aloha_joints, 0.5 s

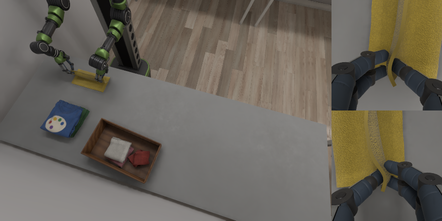R joints -5 -1 89 18 -109 -2, 450 -111 857, 30 34 -89, 95 0 32, 0, tips 0 -8 147, 12 5 147, -12 5 148. L joints -4 -1 89 18 -109 -3, 452 117 856, 31 -34 -89, -95 0 -33, 0, tips 0 12 147, 12 -6 147, -12 -4 147. Torso joints 762. Base. Camera 887 732 1835, -33 -9 -94, -28 96 1
[-0.075, -0.023, 1.557, 0.309, -1.894, -0.053, 0.00, 0.000, 0.012, 0.147, 0.012, -0.006, 0.147, -0.012, -0.004, 0.147, -0.092, -0.023, 1.560, 0.314, -1.897, -0.042, 0.00, 0.000, -0.008, 0.147, 0.012, 0.005, 0.147, -0.012, 0.005, 0.148, 0.762, 0.000, 0.000, 0.000]

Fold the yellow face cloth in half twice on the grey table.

[-0.066, 0.110, 1.350, 0.314, -1.916, -0.057, 0.00, 0.000, -0.008, 0.137, 0.012, 0.009, 0.141, -0.012, 0.011, 0.140, -0.080, 0.107, 1.353, 0.321, -1.912, -0.050, 0.00, 0.000, 0.005, 0.141, 0.012, -0.003, 0.144, -0.012, -0.005, 0.144, 0.762, 0.000, 0.000, 0.000]
